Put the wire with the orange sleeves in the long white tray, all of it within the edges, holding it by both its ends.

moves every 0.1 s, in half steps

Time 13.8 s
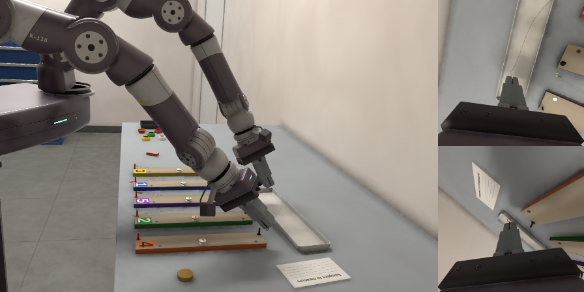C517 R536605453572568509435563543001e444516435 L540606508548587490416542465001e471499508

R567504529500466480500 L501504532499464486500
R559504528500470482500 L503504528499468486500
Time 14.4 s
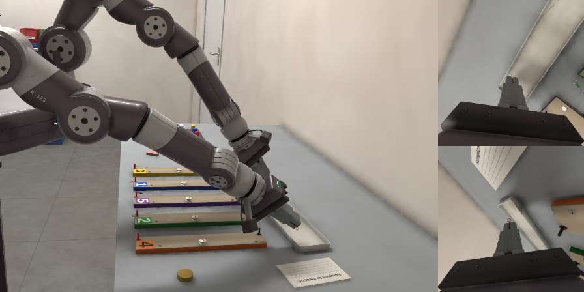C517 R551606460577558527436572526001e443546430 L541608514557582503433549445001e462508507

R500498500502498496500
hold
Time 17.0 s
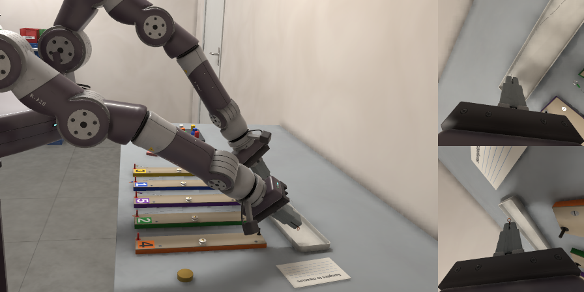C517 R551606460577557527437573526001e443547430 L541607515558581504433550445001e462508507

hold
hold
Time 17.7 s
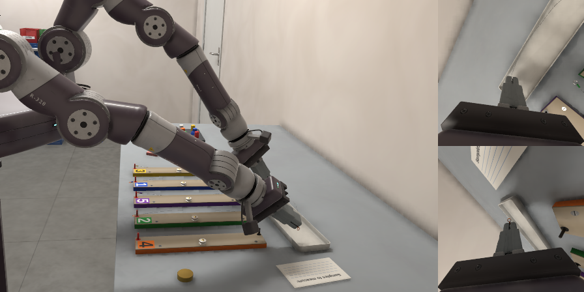C517 R551606460577557527437573526001e443547430 L541607515558581504433550445001e462508507

hold
hold
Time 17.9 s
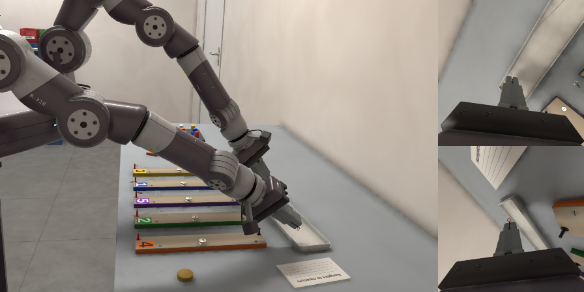C517 R551606460577557527437573526001e443547430 L541607515558581504433550445001e462508507

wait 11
R498500500 L498506498498500500500
R498504500502500500500 L498516496
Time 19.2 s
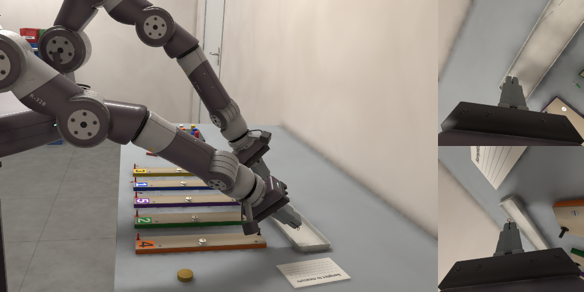C517 R551607460577557527437573526001e443548430 L541608515558582503433550444001e462508507

R498508500 L498526496
R498510498 L496528496498500502500
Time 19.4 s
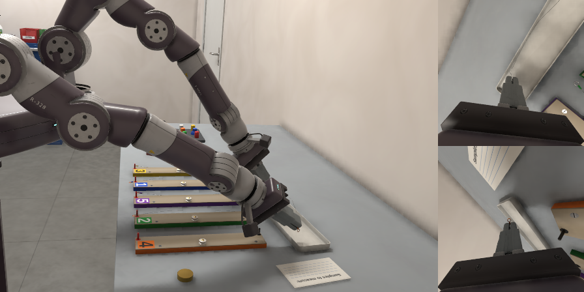C517 R551608460577557528437573527001e443549430 L541611514558582503433549444001e462511507

R498508498e506504499 L498522498
R498504500502500500511 L498512498
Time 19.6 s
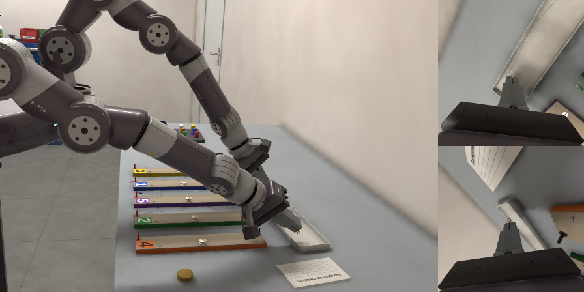C517 R551609460577557528437572527001e443550430 L541614514557582502433548444001e464512507

R496498500 L498504498
hold
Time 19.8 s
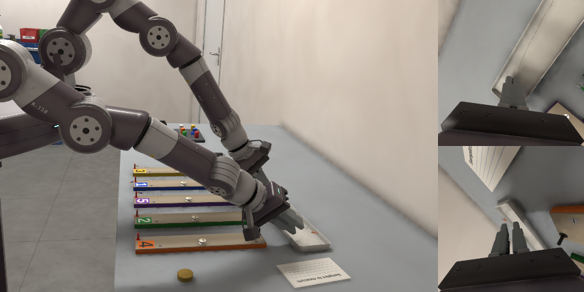C517 R551609460577557528436572527012e444550430 L541614514557582502433548444001e464513507

hold
hold
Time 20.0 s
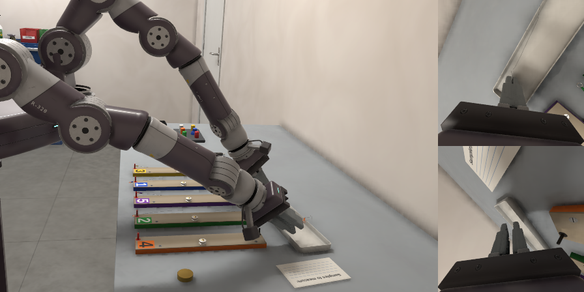C517 R551609460577557528437572527012e444550430 L541614514557582502433548444001e464513507

R496490498
R494482497500500500506
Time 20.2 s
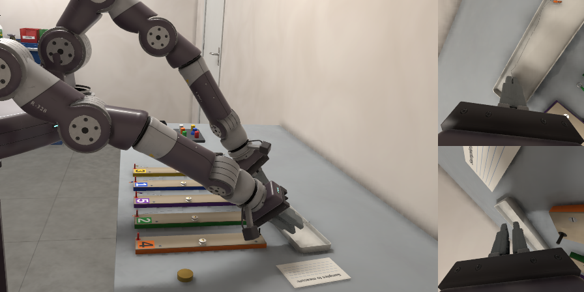C517 R551609460577557528437572527012e443549430 L541614514557582502433548444001e464513507

R489468493
R483456490500500500525
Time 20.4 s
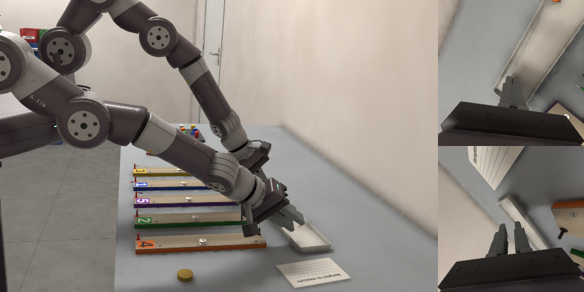C517 R551606460577557528437572527018e443547429 L541614514557582502433548444001e464513507

R474444483
R465436476500500500523
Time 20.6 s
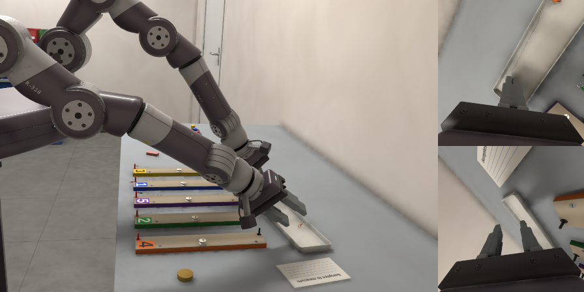C517 R548601458577557528437572527039e440542428 L541614514557582502433548444001e464513507

R459434472
R459438472500500500508
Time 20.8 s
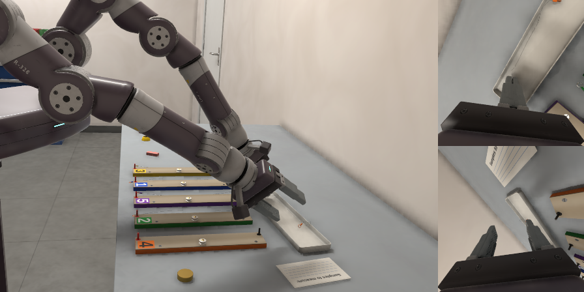C517 R544595456577557528437572527062e436535426 L541614514557582502433548444001e464513507

R469446477e483432488
R480460484
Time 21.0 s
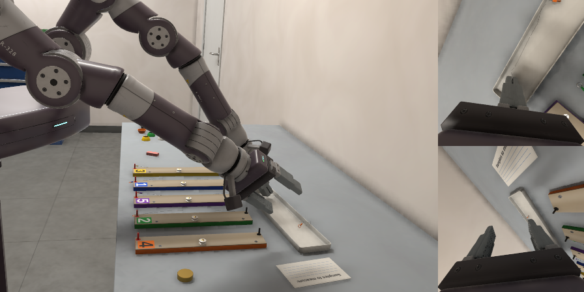C517 R541589453578556528437573528070e433528425 L541614514557582502433548444001e464513507

R487486491 L498498500
hold
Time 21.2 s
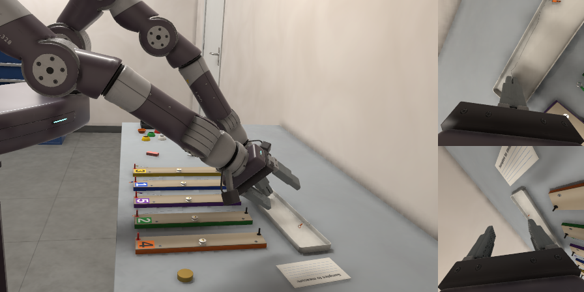C517 R539587452577557528437572528070e433525425 L541615514557582502433548444001e464514507

hold
hold
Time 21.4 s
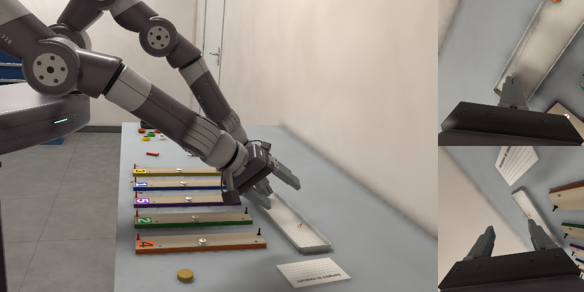C517 R540587452577557528437572528070e433525425 L541615514557582502433548444001e464513507

R496496498
hold
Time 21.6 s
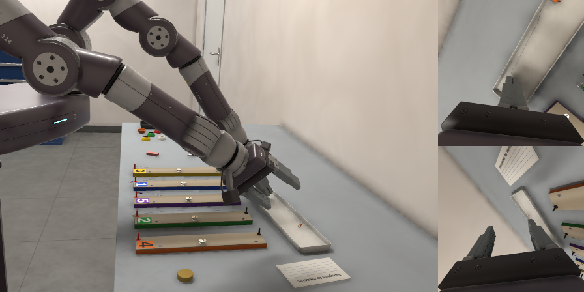C517 R539587452577557528437572528070e433525425 L541614514557582502433548444001e464513507

L498496498
L498494496500502498500
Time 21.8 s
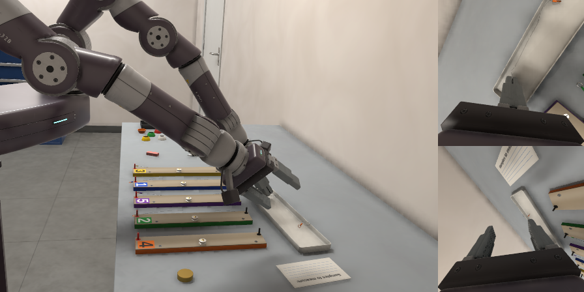C517 R539587452577557528437572528070e433524425 L541614514557582502433548444001e464513507

L498492496500506498500
L497490494500510500500
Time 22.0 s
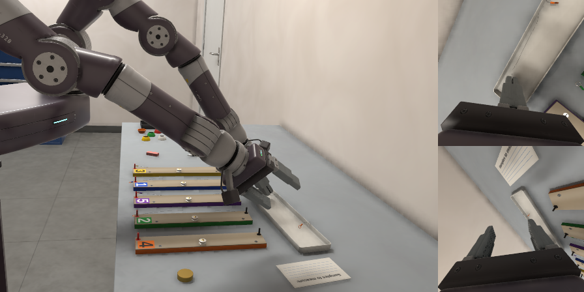C517 R539587452577557528437572528070e433524425 L541614514558582500431548446001e463513507

L495490492500510500500
L495494492500510500500
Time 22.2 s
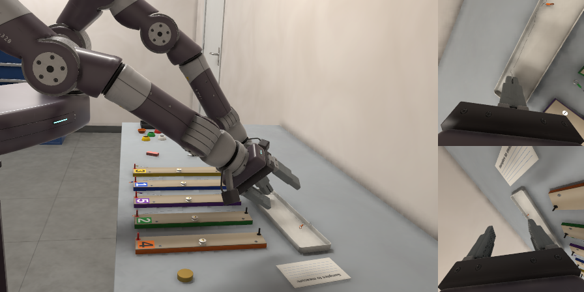C517 R539587452577557528437572528070e433524425 L541613513557582498430548448001e464511508

L497500492500508500500
L497504492500506500500
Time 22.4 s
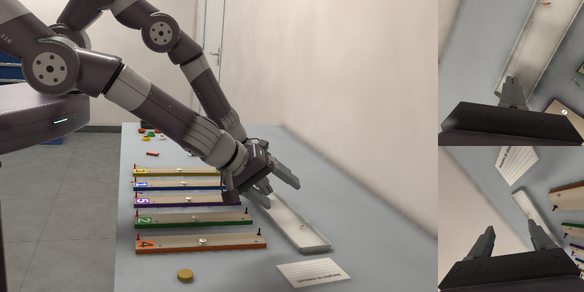C517 R539587452577557528437572528070e433524425 L541613512557582497428548450001e465511508

L497504494500506500500
L497504494
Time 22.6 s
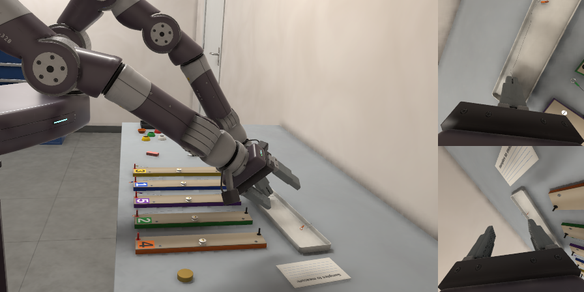C517 R539587452577557528437572528070e433524425 L541614512557582496427548452001e465511508

L498502496500502500500
hold
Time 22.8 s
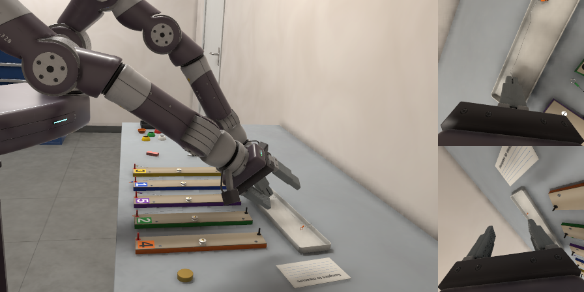C517 R539587452577557528437572528070e433524425 L541614511557582495427548452001e466512508

hold
hold
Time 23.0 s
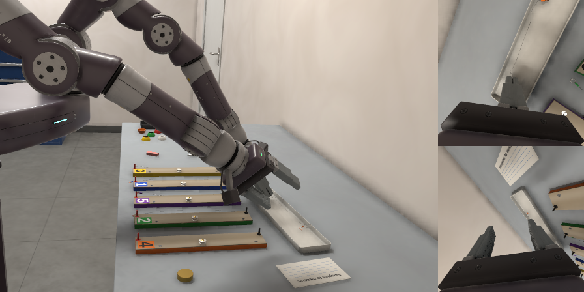C517 R539587452577557528437572528070e433524425 L541614511557582495427548452001e466512508

L496496500502500500511
hold
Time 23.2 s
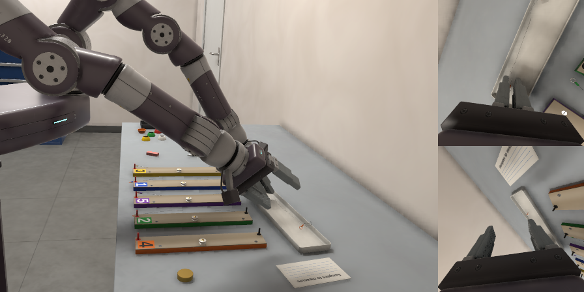C517 R539587452577557528437572528070e433524425 L541614512557582496427548452012e465512508

hold
L498498498
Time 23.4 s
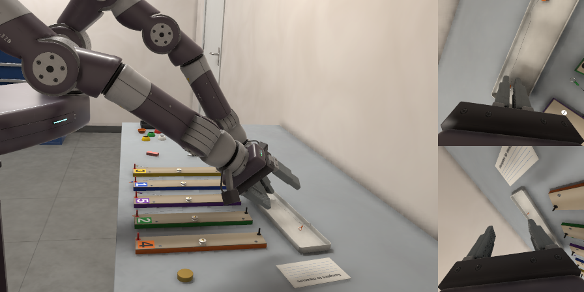C517 R539587452577557528437572528070e433524425 L541614511557582496427548452012e465512508

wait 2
L498496498
L496486498
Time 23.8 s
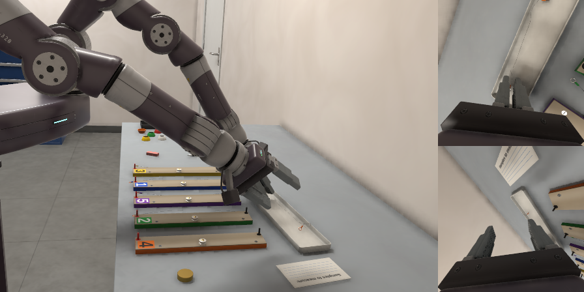C517 R539587452577557528437572528070e433524425 L541614511557582496427548452012e465512508

L494474501500500500514
L490452505
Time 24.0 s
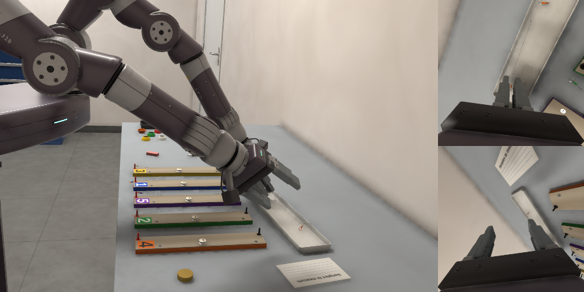C517 R539587452577557528437572528070e433524425 L541612512557582496427548452012e465510508

L487432509500500500540
L482414516500500500530
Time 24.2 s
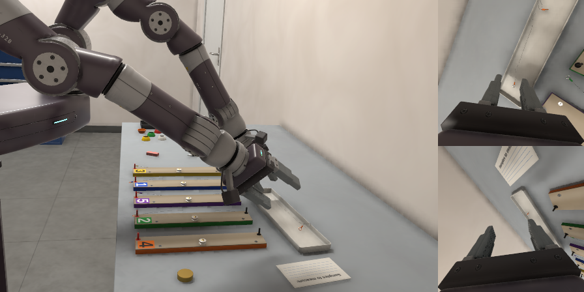C517 R539587452577557528437572528070e433524425 L540606513557582496427549452053e464503508

L476408521500500500518
L478422518
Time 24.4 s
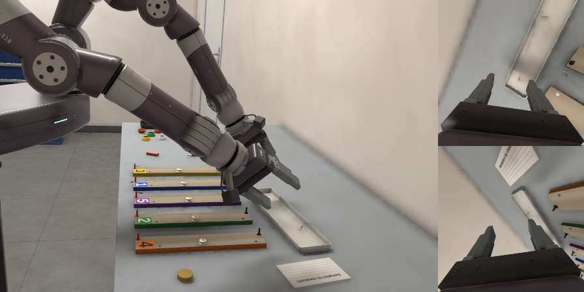C517 R539587452577557528437572528070e433524424 L538596515557582496427549452071e461494510

L485446512
L492472505
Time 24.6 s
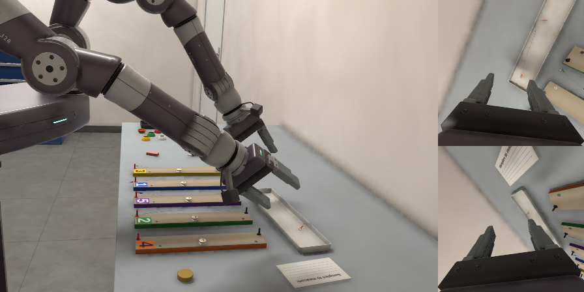C517 R539587452577557528437572528070e433524425 L536590516557582496427549452071e460488510

hold
hold
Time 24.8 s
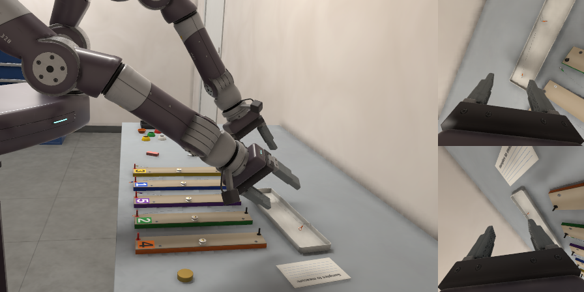C517 R539587452577557528437572528070e433524425 L536589517557582496427549452071e460487510

hold
hold
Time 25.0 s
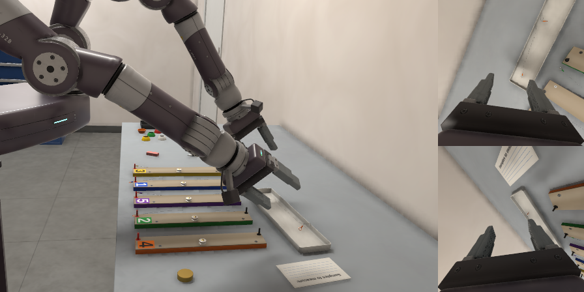C517 R539587452577557528437572528070e433524424 L536589517557582496427548452071e460487510

hold
hold
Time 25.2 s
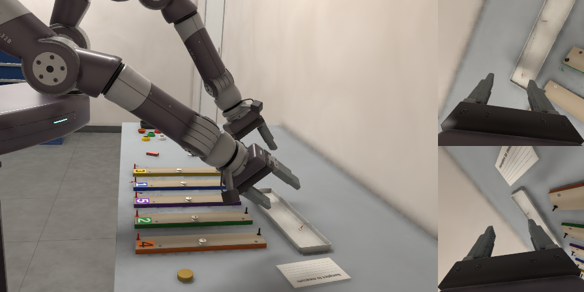C517 R539587452577557528437572528070e433524425 L536589517557582496427548452071e460487510

hold
hold
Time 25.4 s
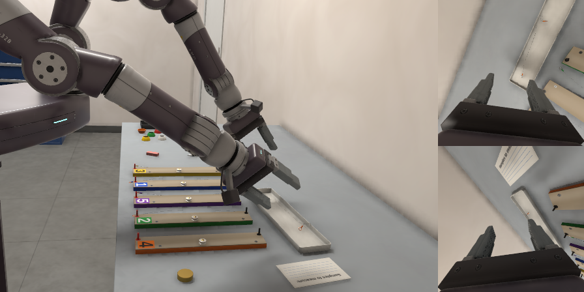C517 R539587452577557528437572528070e433524424 L536589517557582496427548452071e460487510

hold
hold
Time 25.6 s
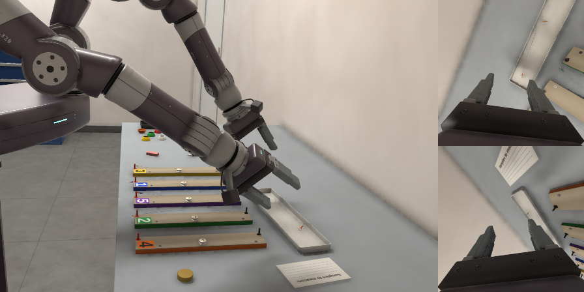C517 R539587452577557528437572528070e433524424 L536589517557582496427548452071e460487510

done
